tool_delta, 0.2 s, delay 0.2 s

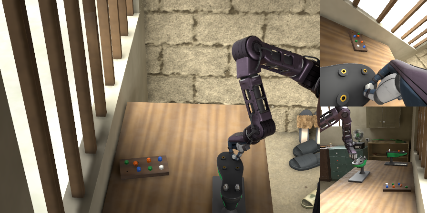R 239 1285 1453, 0 100 0, -68 0 73, 3, tips 16 28 105, 14 51 106, 5 38 53, -9 36 47, -18 35 43. Base. Camera 1451, -1 59 81, 100 3 0

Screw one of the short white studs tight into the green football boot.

R501499499500500492501t500498500i500502500m500500500r500500500l500500500 B500500500
